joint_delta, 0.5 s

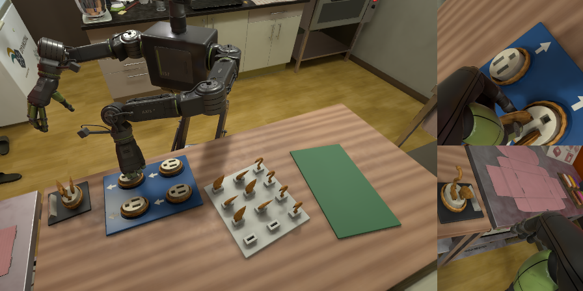R joints 78 57 -52 114 -117 96 -129, 492 -269 197, 1 0 -100, 100 -8 1, 96, tips 15 -12 123, 21 106 124, 4 106 125, -13 107 122, -28 104 102. L joints 97 10 -99 78 72 -92 108, 550 24 70, -13 -11 -99, -75 -64 17, 0, tips 15 -35 124, 17 -55 125, 6 -45 63, -10 -43 57, -22 -42 52. Torso joints 371. Base. Camera 912 444 728, -65 -19 -73, -30 95 2

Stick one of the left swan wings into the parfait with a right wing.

L503501503500503496497504t500504500i499496500m500501500r500500500l500500501 B500500500
